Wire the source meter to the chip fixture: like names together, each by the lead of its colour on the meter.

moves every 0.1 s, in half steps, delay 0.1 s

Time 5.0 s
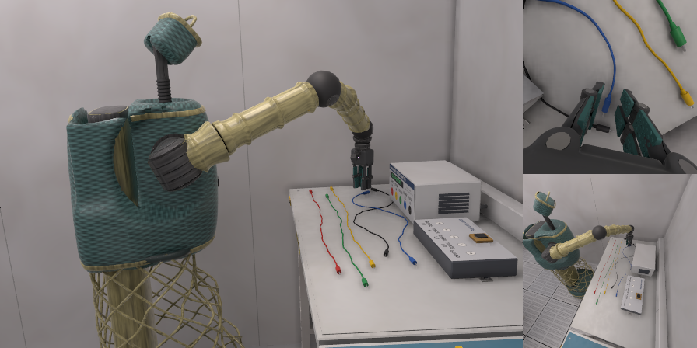C514 R597635743500600500443500582030e546529645

hold
hold
hold
R500500500500500500491
R500504500
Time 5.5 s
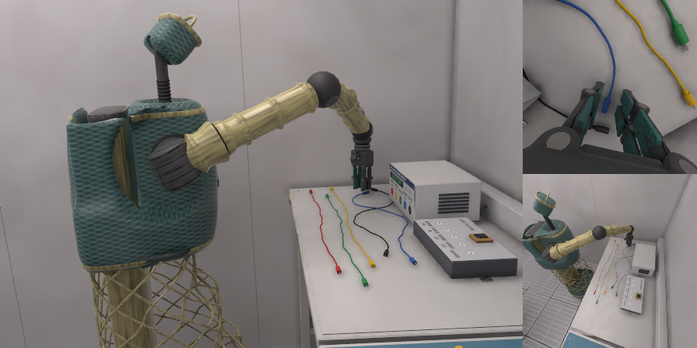C514 R597636743500600500443500582030e546529645

R500508498
R500510498
R500510500
R498510500
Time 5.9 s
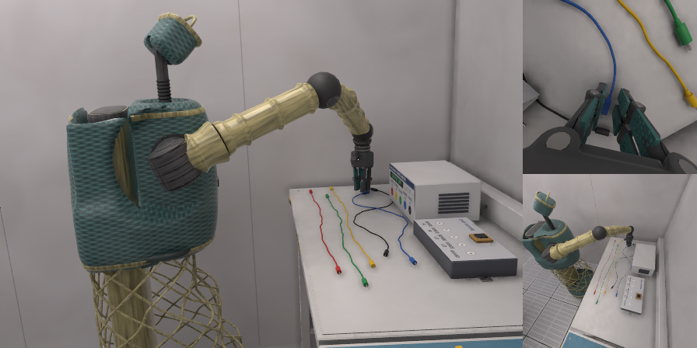C514 R597637742500600500443500582021e546530645

R498510500
R500508500
R500510500
R500510500
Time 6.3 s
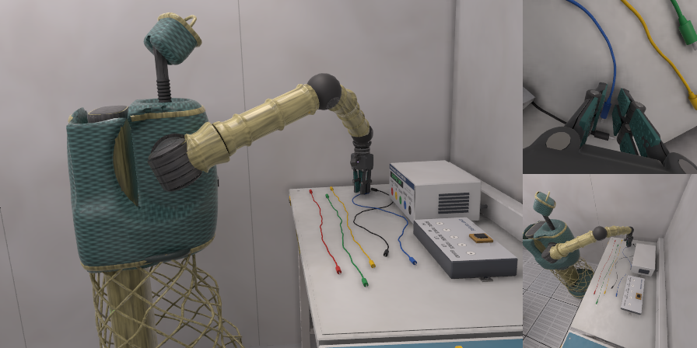C514 R597639743500600500443500582021e546531646

R500510500
R500510500
R498512500
R498512500
